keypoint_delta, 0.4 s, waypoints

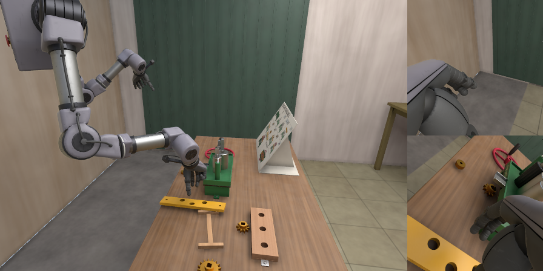R -49 543 829, 0 99 -13, 24 13 96, 63, tips 15 8 124, 24 86 125, 5 86 126, -11 40 66, -27 37 59. L -339 258 1495, 34 86 38, 63 9 -77, 96, tips 15 12 123, 26 -105 124, 5 -106 125, -16 -106 122, -40 -102 103. Base. Camera 1429, 0 36 93, 100 0 0

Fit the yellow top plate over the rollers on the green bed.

R500536497498500495501501504t500500500i500500500m500500500r500500500l500500500 L500500500
